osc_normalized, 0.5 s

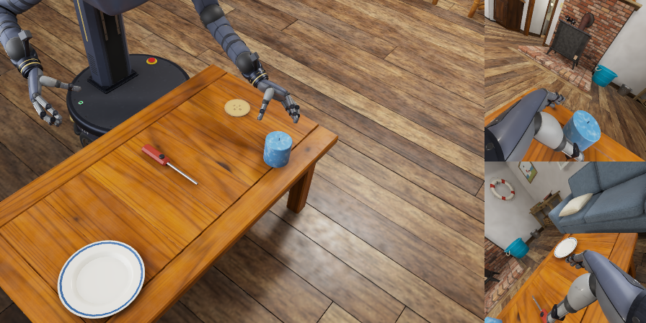R 312 -434 233, 81 44 -39, 43 -90 -12, 96, tips 15 -12 123, 21 106 124, 4 106 125, -13 107 122, -28 104 102. L 719 44 109, 57 -67 -47, -76 -65 0, 96, tips 15 12 123, 21 -106 124, 4 -106 125, -13 -107 122, -28 -104 102. Camera 1293 -895 1124, -40 53 -75, 76 64 5

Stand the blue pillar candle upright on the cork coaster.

[0.000, 0.000, 0.000, 0.000, 0.000, 0.000, -1.00, 0.000, 0.000, 0.000, 0.000, 0.000, 0.000, 0.000, 0.000, 0.000, 0.000, 0.000, 0.000, 0.000, 0.000, 0.000, 0.043, -0.035, -0.049, 0.002, -0.004, 0.006, -1.00, 0.000, 0.000, 0.000, 0.000, 0.000, 0.000, 0.000, 0.000, 0.000, 0.000, 0.000, 0.000, 0.000, 0.000, 0.000]
